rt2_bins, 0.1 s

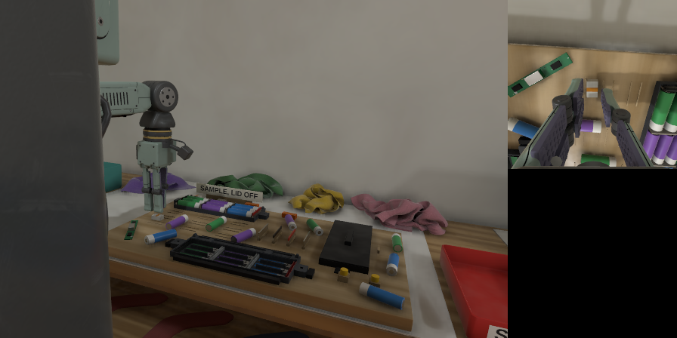R 764 198 64, 0 0 -100, 100 -3 0, 22. Base. Camera 66 -214 316, 95 25 -20, 26 -96 5

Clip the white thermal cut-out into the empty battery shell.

0 128 128 123 128 128 128 209 128 128 128
